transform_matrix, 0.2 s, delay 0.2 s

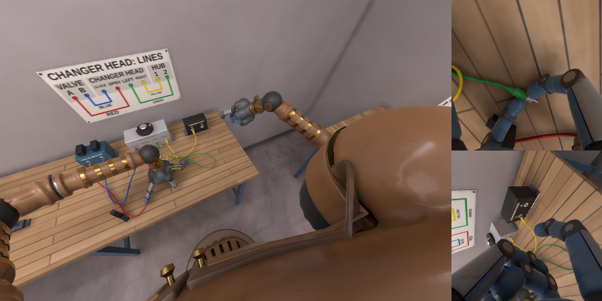R 669 -324 235, 64 38 -67, -77 32 -56, 0, tips 0 28 136, 30 0 179, 0 -25 91, -30 0 179. L 563 102 1, 0 0 -100, -89 -45 0, 11, tips 0 15 163, 145 0 158, 0 -16 163, -145 0 158. Base. Camera 101 -34 808, 52 -25 -81, -44 -90 0
right matrix: -0.002 -0.767 0.641 0.669 -0.869 0.319 0.379 -0.324 -0.495 -0.556 -0.667 0.235; gripper: 0.000; thumb: 0.000 0.028 0.136; index: 0.030 0.000 0.179; middle: 0.000 -0.025 0.091; ring: -0.030 0.000 0.179
left matrix: 0.447 -0.895 0.000 0.563 -0.895 -0.447 0.003 0.102 -0.003 -0.002 -1.000 0.001; gripper: 0.011; thumb: 0.000 0.015 0.163; index: 0.145 0.000 0.158; middle: 0.000 -0.016 0.163; ring: -0.145 0.000 0.158
base: 0.000 0.000 0.000

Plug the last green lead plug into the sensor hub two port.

right thumb: 0.000 0.034 0.122; middle: 0.000 -0.023 0.104; ring: -0.030 0.000 0.178
left matrix: 0.416 -0.909 -0.002 0.559 -0.909 -0.416 0.004 0.092 -0.004 0.000 -1.000 0.045; gripper: 0.000; thumb: 0.000 -0.001 0.149; index: 0.133 0.000 0.168; middle: 0.000 0.011 0.140; ring: -0.133 0.000 0.168
